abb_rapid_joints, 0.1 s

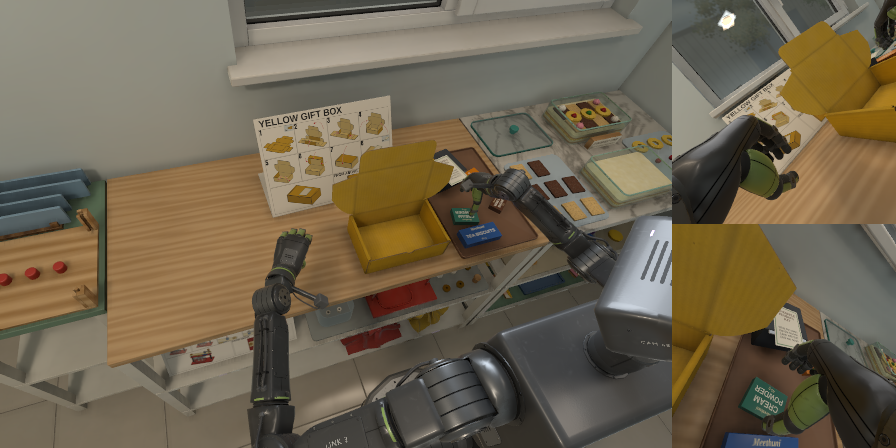R joints 42 30 -37 102 20 -94 50, 552 -211 93, 1 -1 -100, 96 -27 1, 77, tips 15 1 124, 21 93 126, 4 92 125, -12 93 122, -28 94 107. L joints -4 58 0 106 95 -29 -39, 501 323 117, 49 -30 -82, -70 42 -58, 25, tips 15 -27 125, 22 -67 125, 4 -67 126, -13 -67 121, -27 -70 109. Torso joints 392. Base. Camera -2 466 980, 53 -24 -82, -31 -95 7
T_ROB_R: MoveAbsJ [41.5,30.3,-36.7,102.5,19.6,-93.7,50.1], vmax, fine, tool0;
T_ROB_R: g_MoveTo 77.1;
T_ROB_R: Set_thumb [14.5,0.6,124.2];
T_ROB_R: Set_index [21.1,93.0,125.7];
T_ROB_R: Set_middle [3.7,92.4,125.1];
T_ROB_R: Set_ring [-12.0,93.0,121.9];
T_ROB_R: Set_little [-27.6,94.0,107.4];
T_ROB_L: MoveAbsJ [-3.6,58.0,0.4,106.0,95.1,-28.9,-38.7], vmax, fine, tool0;
T_ROB_L: g_MoveTo 25.1;
T_ROB_L: Set_thumb [15.2,-26.8,124.6];
T_ROB_L: Set_index [21.5,-67.2,125.2];
T_ROB_L: Set_middle [4.3,-66.6,125.6];
T_ROB_L: Set_ring [-12.9,-67.0,121.4];
T_ROB_L: Set_little [-27.4,-69.5,108.9];
Set_torso [392.2];
Set_base [0.0,0.0,0.0];

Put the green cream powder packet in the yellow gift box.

T_ROB_R: MoveAbsJ [40.9,30.2,-36.9,102.1,19.2,-92.9,50.2], vmax, fine, tool0;
T_ROB_R: g_MoveTo 77.4;
T_ROB_R: Set_thumb [14.6,0.7,124.3];
T_ROB_R: Set_index [21.1,93.7,125.1];
T_ROB_R: Set_middle [3.7,92.2,125.1];
T_ROB_R: Set_ring [-12.0,93.2,121.9];
T_ROB_R: Set_little [-27.6,94.9,106.7];
T_ROB_L: g_MoveTo 25.0;
T_ROB_L: Set_thumb [15.2,-26.9,124.6];
T_ROB_L: Set_index [21.8,-67.4,125.0];
T_ROB_L: Set_middle [4.4,-66.6,125.7];
T_ROB_L: Set_little [-27.5,-69.7,108.9];
